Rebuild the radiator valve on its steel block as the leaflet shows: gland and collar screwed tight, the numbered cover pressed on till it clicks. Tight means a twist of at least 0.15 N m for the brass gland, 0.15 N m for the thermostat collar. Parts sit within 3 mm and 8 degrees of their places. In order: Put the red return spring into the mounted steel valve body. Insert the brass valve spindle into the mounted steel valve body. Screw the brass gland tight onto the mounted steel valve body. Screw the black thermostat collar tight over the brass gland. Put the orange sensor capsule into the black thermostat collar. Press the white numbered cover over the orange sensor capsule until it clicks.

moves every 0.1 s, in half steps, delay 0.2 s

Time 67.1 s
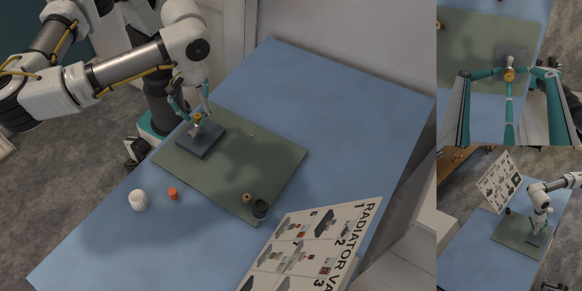C554 R476668397501599487442511580034t500476699i520512699m480512700e398605361

R501496502500352500500e492500501
R501496502500352500500
R501496504500352500500
R499498504500352500500
R499498504500354500500
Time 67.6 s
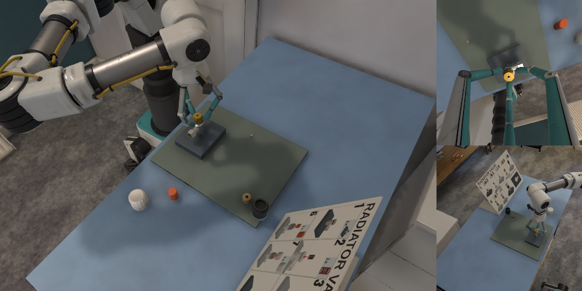C554 R477668396511599495401511491034t500476699i520512699m480512700e398606361

R501498502500354500500e492500501
R501498502500356500500
R501498502500372500500
R499498503500394500500
R499498503500430500500
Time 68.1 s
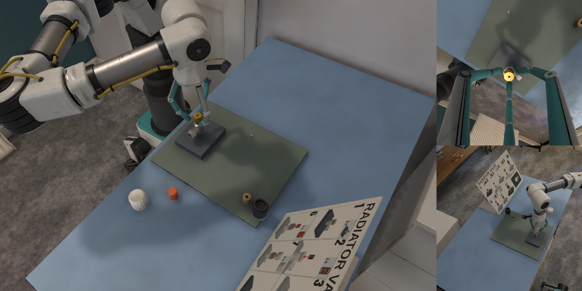C554 R478668396510599507457511411034t500476699i520512699m480512700e399606361

hold
hold
hold
hold
hold
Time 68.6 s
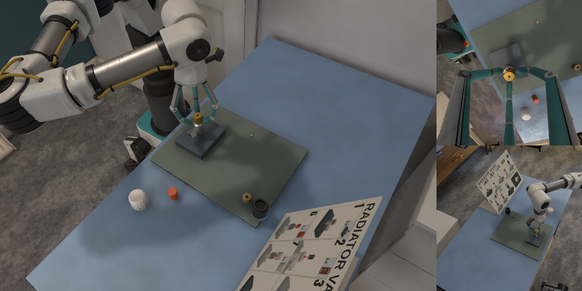C554 R479668396506599511503511401034t500476699i520512699m480512700e399606361

R501496504t500505500i496498500m505497500
hold
Rt500505500i496498500m505497500
R501498504500506500500t500504500i496498500m505497500
R499498504500526500500t500505500i496498500m505497500
R501498504500552500500t500499500i496497500m501499499
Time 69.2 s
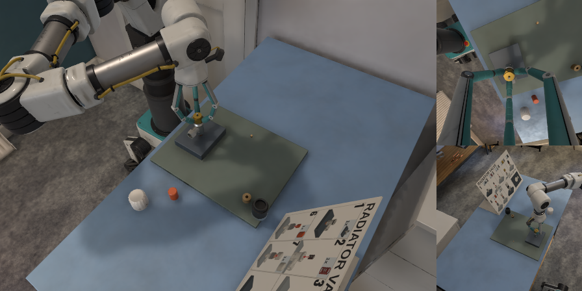C554 R479668396506599511503511401023t500482699i516510699m485509700e399606361

R501498504499584498500t500505498i494496498m508495497e490496501
R501500504499610498500t500516494i481489492m520487491
R499498504500624500500t500521492i476488489m526483488
R499498504500632500500t500519493
R499498503500634500500m524482489
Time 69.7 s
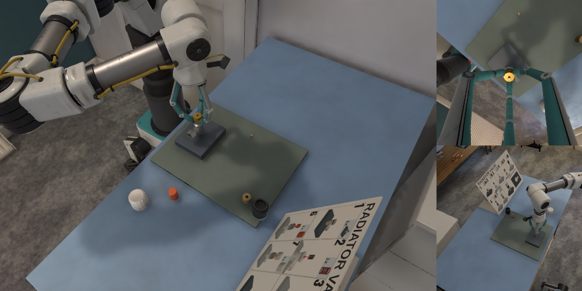C554 R479668396511599507456511411019t500484699i514508699m487509700e399606361

R499496503500636500500e492492503
R499496504500636500500t500520493i473486488m527480487
R499496504500636500500t500518494i476489490m524482489
R499498504500634500500
R499498504500632500500t500520493i473487488m527480487
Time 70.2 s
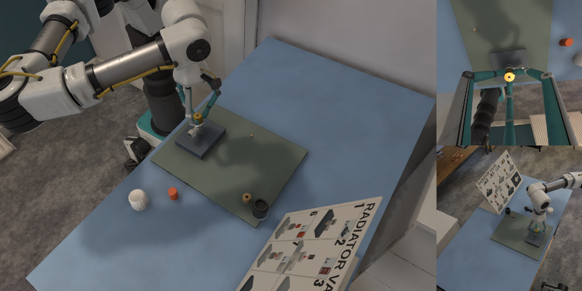C554 R477668396512599496402511483018t500485698i514508699m487509699e398605361

R499496504498622501500t500523491i469485485m530478484
R499496504498606501500t500526490i466483483m533477482
R501496504500584500500i466484484m533477482
R501496504500568500500
R501496504500556500500t500523492i469486486m530478485e492494501
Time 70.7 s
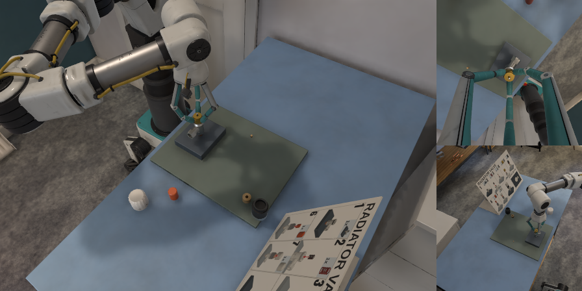C554 R476668397504599488423511562018t500485698i513507699m487508699e399606361

R501496504500552500500t500526490i466484483m533476482
R501496504500550500500m532476482
R499496503500550500500i465485483m531475482
R499496503498548501500i464486483
R499496503498548501500
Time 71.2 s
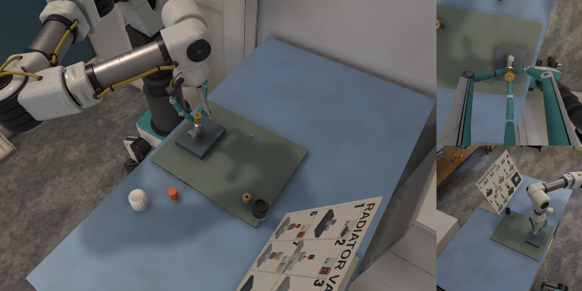C554 R476668398499599488453511588018t500485698i515506699m489510699e399605361

R499496503498538501500i463488483m529473483
R499496503500530500500
R499496503500522500500i462489483m528471483
R499496503500520500500
R499498503500518500500i461490483m527470483
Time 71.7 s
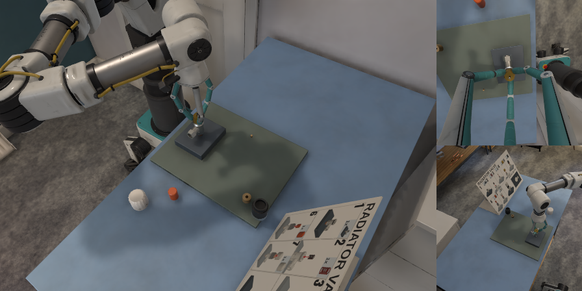C554 R477668398496599488478511597018t500485698i515505699m489510699e399605361

R499498503500498500500
Ri461491482m527469482
hold
hold
Rt500525490i461491482m527469482
